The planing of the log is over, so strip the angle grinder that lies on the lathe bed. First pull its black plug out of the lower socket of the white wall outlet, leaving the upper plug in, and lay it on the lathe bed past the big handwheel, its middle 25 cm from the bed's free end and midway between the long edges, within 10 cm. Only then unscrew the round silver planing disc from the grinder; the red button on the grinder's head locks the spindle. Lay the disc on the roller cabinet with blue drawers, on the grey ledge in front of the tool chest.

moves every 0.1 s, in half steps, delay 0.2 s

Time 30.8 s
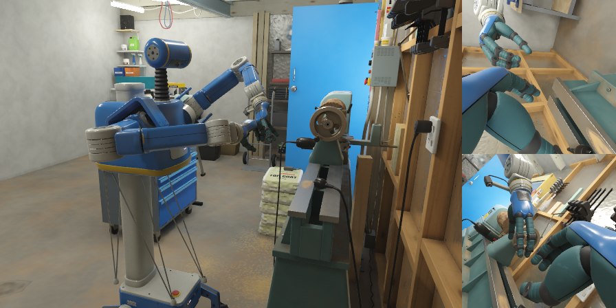C514 R524561536546572553547430554030t515524625i521569625m504570625e413550487 L544561571558579480532500595095t515508624i521398625m504398625e517498683

B498550500
B498555500
B497559501
B497564501
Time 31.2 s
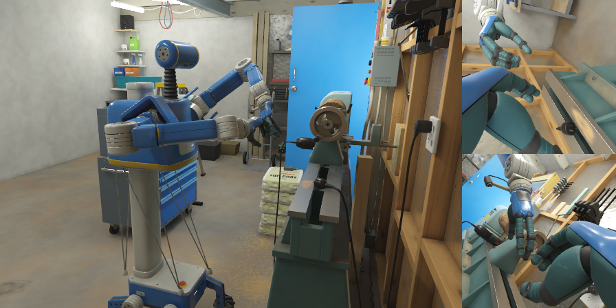C514 R531561556546572553547430554030t515524625i521569625m504570625e419550506 L550561591558579480532500595095t515508624i521398625m504398625e523498703

B497567500
B497570500
B497572501
B497573501
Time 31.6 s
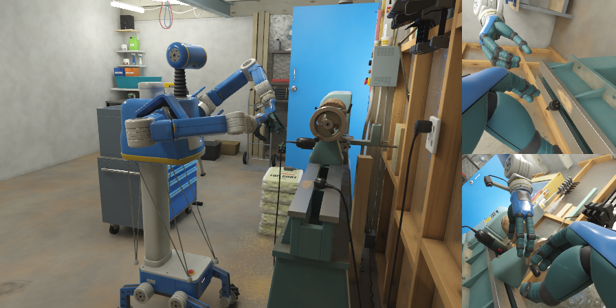C514 R539561583546572553547430554030t515524625i521569625m504570625e427550534 L558561619558579480532500595095t515508624i521398625m504398625e531498730

B497574500
B497575500
B497574500
B497574500
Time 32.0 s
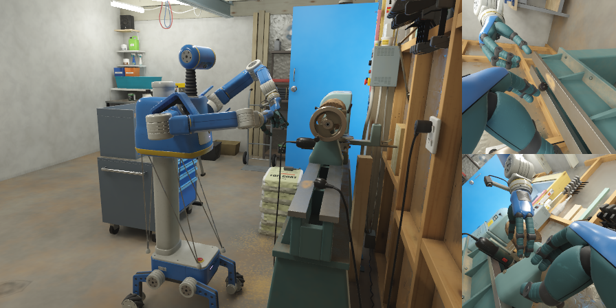C514 R548561614546572553547430554030t515524625i521569625m504570625e437550564 L568561649558579480532500595095t515508624i521398625m504398625e540498760

B497574501
B497572501
B498570500
B498566500
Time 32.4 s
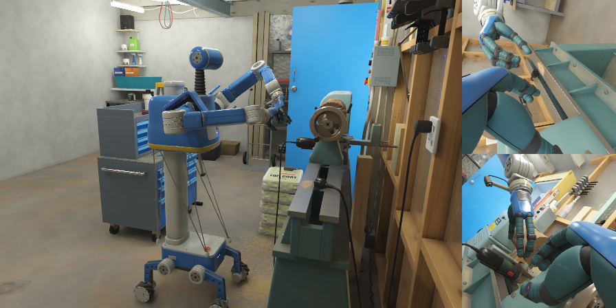C514 R558561644546572553547430554030t515524625i521569625m504570625e446550594 L577561679558579480532500595095t515508624i521398625m504398625e549498790

B497563501
B497559501
B498554500
B498551500
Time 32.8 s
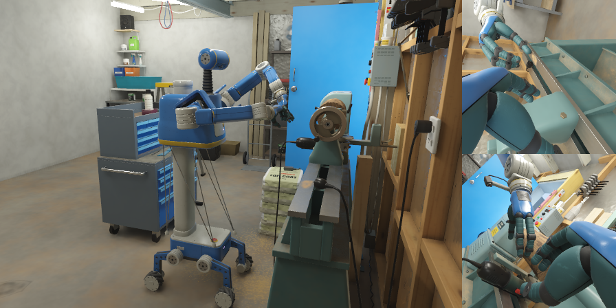C514 R566561670545572553547431554030t515524625i521569625m504570625e454550619 L585561706558579480532500595095t515508624i521398625m504398625e557497816

B498546500
B499540500
B499534500
B499528500
